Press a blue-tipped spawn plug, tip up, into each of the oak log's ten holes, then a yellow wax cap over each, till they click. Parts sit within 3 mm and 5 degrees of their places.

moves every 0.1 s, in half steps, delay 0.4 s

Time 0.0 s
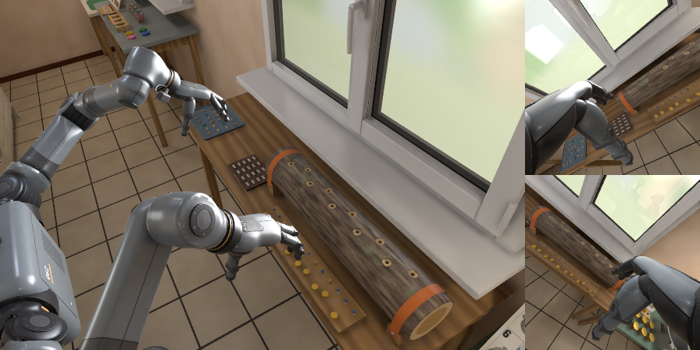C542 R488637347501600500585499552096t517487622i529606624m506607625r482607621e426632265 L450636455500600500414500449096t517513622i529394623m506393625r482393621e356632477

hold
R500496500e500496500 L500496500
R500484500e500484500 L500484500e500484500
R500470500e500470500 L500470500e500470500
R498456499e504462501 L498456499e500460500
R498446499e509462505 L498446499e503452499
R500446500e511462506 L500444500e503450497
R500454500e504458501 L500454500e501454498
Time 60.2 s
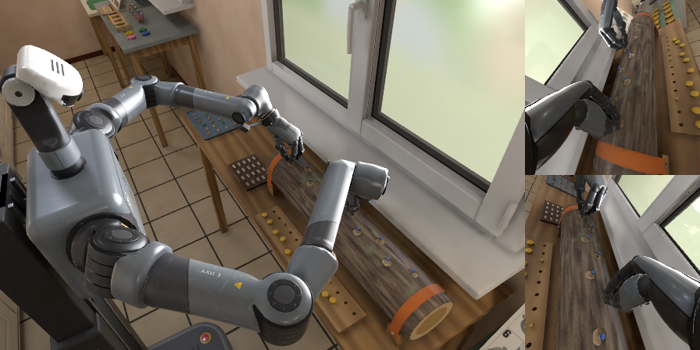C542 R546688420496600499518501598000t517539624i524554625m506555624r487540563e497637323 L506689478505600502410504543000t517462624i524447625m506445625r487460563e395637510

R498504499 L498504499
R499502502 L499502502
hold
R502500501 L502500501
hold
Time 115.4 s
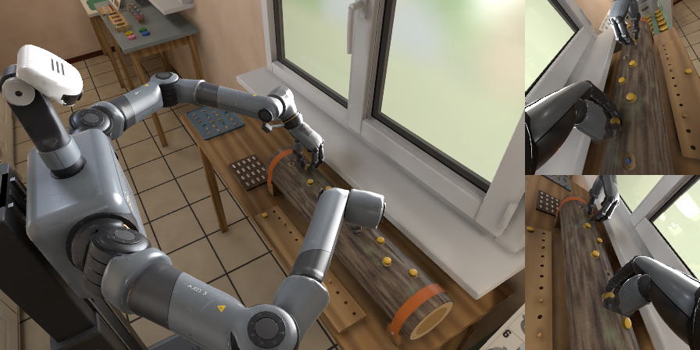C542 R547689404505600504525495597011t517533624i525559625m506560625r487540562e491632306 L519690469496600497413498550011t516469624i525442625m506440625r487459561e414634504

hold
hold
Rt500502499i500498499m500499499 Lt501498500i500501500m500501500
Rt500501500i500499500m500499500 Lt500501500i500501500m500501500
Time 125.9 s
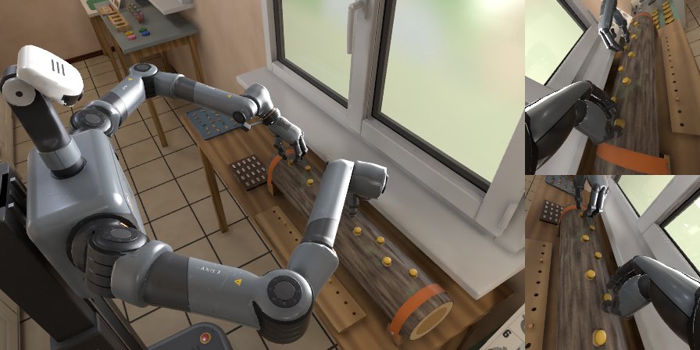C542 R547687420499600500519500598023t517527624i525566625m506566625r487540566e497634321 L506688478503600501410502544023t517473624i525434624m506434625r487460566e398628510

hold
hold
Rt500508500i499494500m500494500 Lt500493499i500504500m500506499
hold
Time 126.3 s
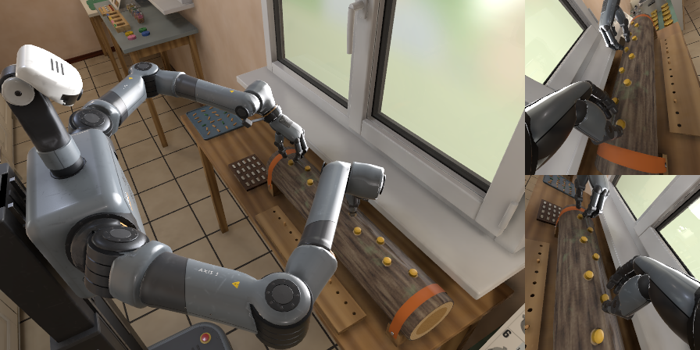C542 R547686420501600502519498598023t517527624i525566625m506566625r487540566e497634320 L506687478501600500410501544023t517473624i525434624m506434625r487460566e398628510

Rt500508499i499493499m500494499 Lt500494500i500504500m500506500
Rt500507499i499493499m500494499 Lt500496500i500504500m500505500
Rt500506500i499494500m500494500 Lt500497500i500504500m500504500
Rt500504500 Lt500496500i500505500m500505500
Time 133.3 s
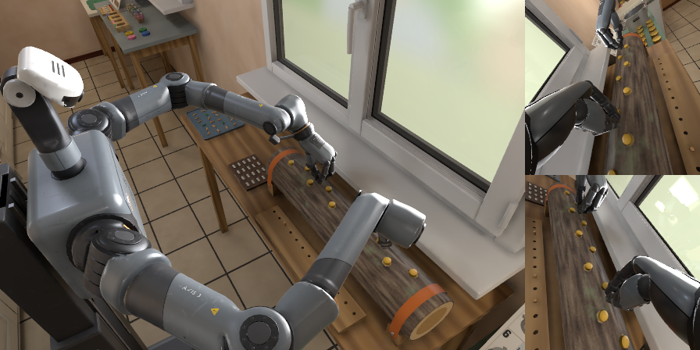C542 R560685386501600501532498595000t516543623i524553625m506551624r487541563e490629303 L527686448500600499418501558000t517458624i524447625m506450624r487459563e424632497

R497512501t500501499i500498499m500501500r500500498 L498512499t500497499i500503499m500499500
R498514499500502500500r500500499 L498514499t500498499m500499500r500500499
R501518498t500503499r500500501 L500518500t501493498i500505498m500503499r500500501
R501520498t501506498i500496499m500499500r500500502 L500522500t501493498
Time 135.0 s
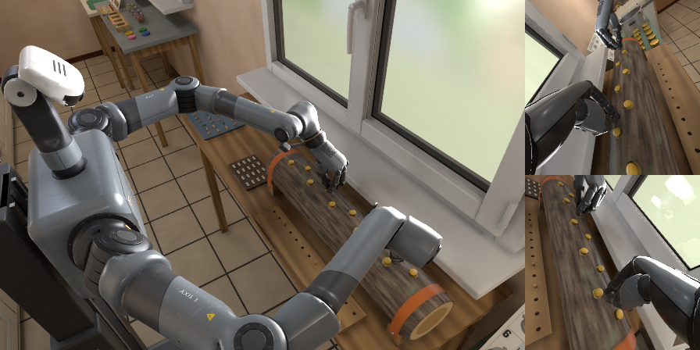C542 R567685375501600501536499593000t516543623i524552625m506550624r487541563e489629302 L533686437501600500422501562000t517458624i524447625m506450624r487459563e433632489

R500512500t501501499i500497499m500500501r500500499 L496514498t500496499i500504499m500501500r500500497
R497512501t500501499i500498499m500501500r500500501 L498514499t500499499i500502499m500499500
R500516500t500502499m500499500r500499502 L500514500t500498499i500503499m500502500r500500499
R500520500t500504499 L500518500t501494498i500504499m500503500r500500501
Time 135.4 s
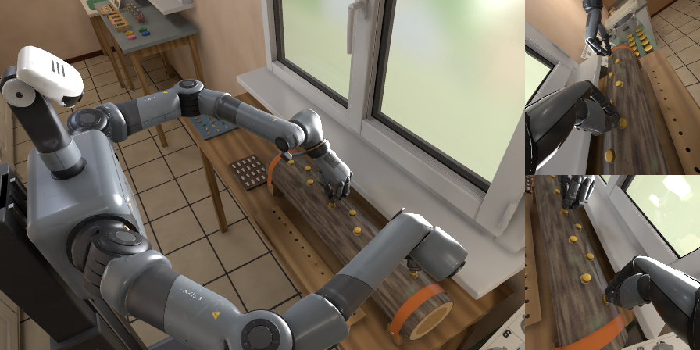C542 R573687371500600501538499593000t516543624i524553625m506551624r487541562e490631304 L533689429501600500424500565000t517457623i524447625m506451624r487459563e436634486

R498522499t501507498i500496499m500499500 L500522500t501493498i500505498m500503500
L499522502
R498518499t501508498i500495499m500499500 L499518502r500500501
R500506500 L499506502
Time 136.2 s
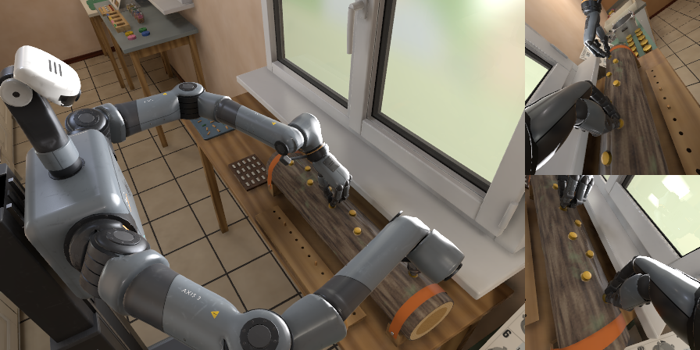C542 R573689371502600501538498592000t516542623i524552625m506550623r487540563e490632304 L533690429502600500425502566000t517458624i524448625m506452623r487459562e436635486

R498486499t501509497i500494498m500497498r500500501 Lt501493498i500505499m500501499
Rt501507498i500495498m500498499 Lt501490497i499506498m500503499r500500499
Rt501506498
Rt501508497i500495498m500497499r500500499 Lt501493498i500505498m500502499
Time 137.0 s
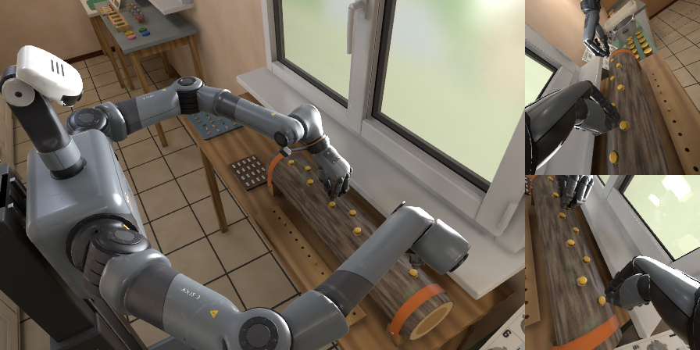C542 R573682371501600501538499593000t516543623i524553625m506550624r487540564e490629303 L533684429501600500425501566000t517457623i524448625m506451624r487459563e436631487

Rt500503499
Rt500504499i500497499m500499500 Lt500496499i500503499m500501500
Lr500500499
R498490499t500497500i500503500m500505501 L498486499t500503500i500496501m500494501r500501500
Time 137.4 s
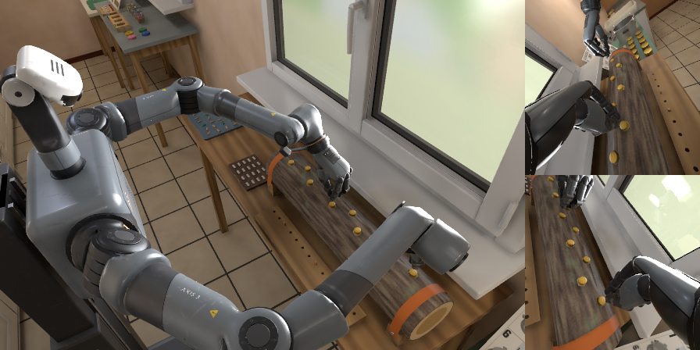C542 R573682371501600501538499593000t517542623i524553625m506550624r487540561e490629303 L533683429501600500425501566000t517458624i524447625m506450624r487460562e436631486

R498478499t500481502i501516502m500518502r500500502 L498468499t500519502i501484502m500479503r500500502
R498462499t500473501i503529500m500530501r500500504 L492450507t500527501i502474501m500468501r500500504
R496452500t500469500i503529500m500523500e500476496 L480438515t500531500i502476500m500476500r500500503
R485444499m500517499 L463434526t500519499i501487499m500484498
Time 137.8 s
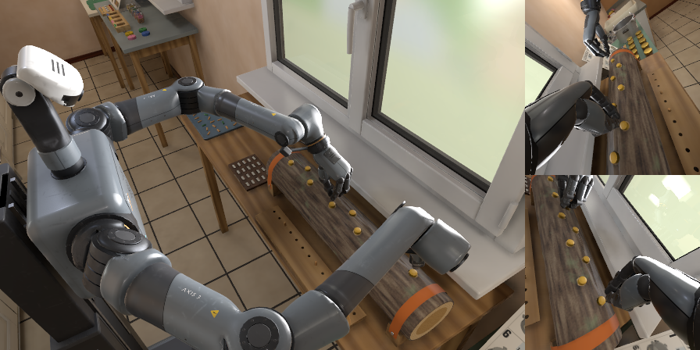C542 R573682371501600501538499593000t516542623i524553625m506551624r487540563e490629303 L533683429501600500425501566000t517458623i524447625m506450624r487459563e436631487

R472440498t500490499i501507499m500509499 L443442539i501490498m500492499
R461438492 L431450546497500501500
R455442491 L427456549
R455452491 L431462546
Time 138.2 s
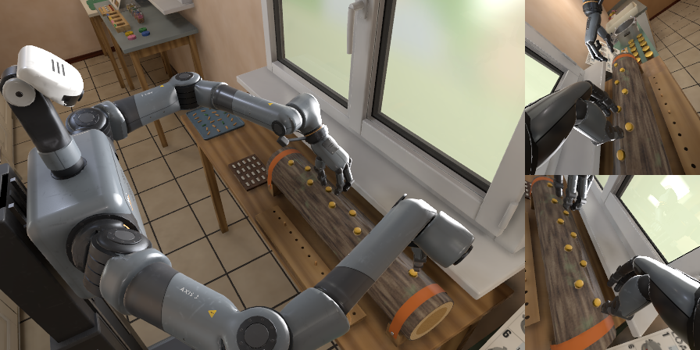C542 R573674371501600501538499593048t516515624i527581626m506578625r487540566e489625302 L530672431501600500425501566048t517486625i526422626m506421626r487460566e432625491

R459460493 L437466543e438478536
R468470493 L450474534e449480526
R476478495 L465480525e463486517
R487488498 L480490515
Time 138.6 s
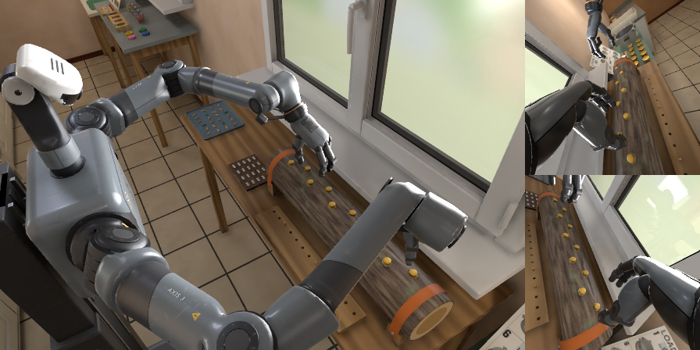C542 R564661369501600501538499593060t516509624i527585625m506585625r487540566e484619295 L516661441502600499425502566060t517491624i527415625m506415625r487460567e418621502

L493496505
hold
hold
hold
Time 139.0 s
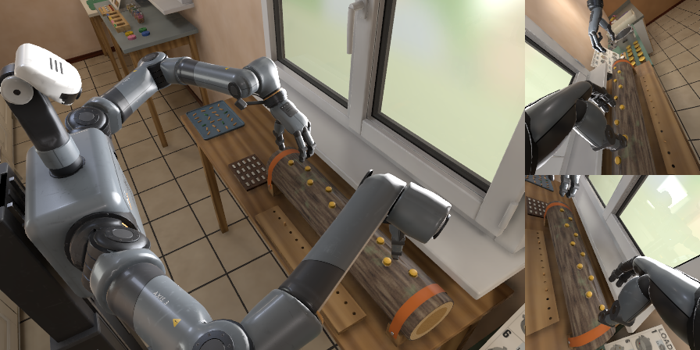C542 R557655368501600501538499593060t516509624i527585625m506585625r487540566e480615292 L506656447502600499425502566060t516491624i527415625m506415625r487460567e409618506

R498498499500502500500
hold
hold
hold
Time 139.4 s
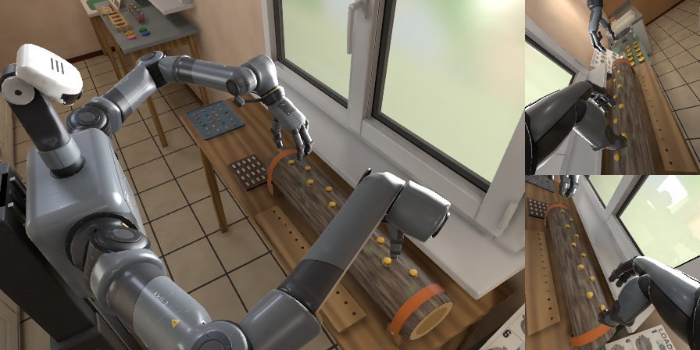C542 R558655368501600501538499593060t516509624i527585625m506585625r487540566e480615292 L506656448501600499425501566060t516491624i527415625m506415625r487460567e409618506

hold
hold
hold
hold
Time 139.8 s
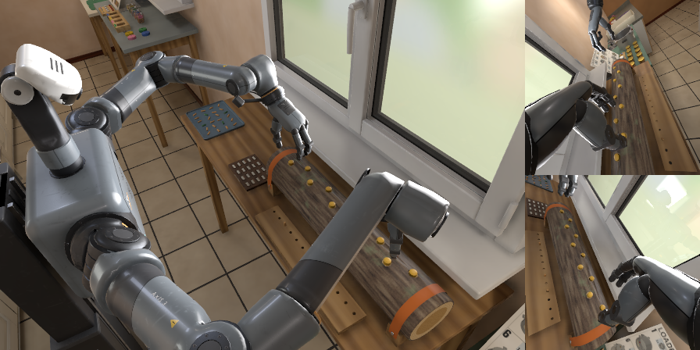C542 R557655368501600501538499592060t516509624i527585625m506585625r487540566e480615292 L506656448501600499425501566060t516491624i527415625m506415625r487460567e409618506

hold
hold
hold
hold
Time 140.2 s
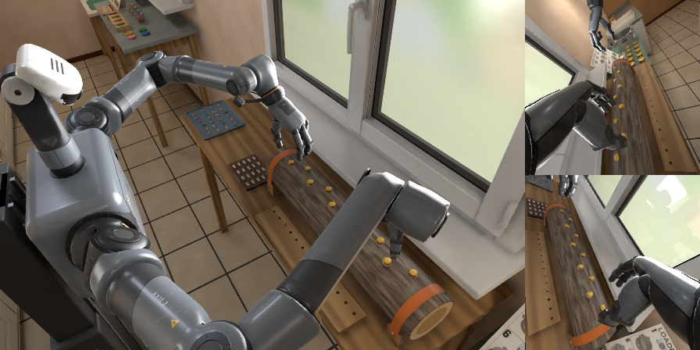C542 R557655368501600501538499592060t516509624i527585625m506585625r487540566e480615292 L506656448501600499425501566060t516491624i527415625m506415625r487460567e409618506

hold
hold
hold
hold
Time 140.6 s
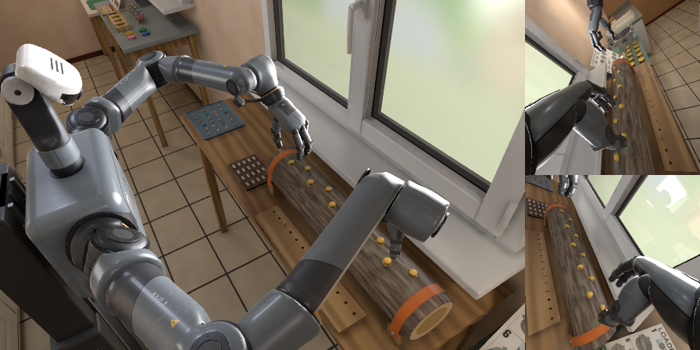C542 R557655368501600501538499592060t516509624i527585625m506585625r487540566e480615292 L506656448501600499425501566060t516491624i527415625m506415625r487460567e409618506

done
